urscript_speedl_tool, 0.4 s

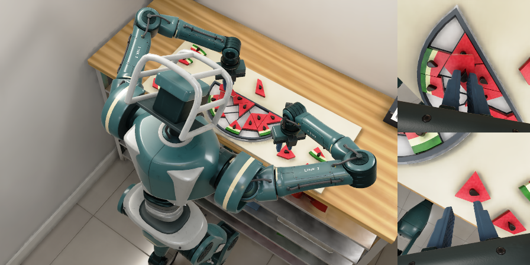R 304 1438 869, -1 100 1, 98 1 19, 30. L 113 1425 1133, -1 100 -1, 99 1 16, 11. Base. Camera 1521, 0 84 54, 100 0 0

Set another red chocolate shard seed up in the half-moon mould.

speedl(in_tool([-0.163, 0.150, 0.030, 0.01, 0.01, -0.74]), a=5) # right
rq_move(185) # right
speedl(in_tool([-0.173, 0.204, 0.037, 0.01, -0.01, -0.85]), a=5) # left
rq_move(236) # left
set_base([0.000, 0.000, 0.000])
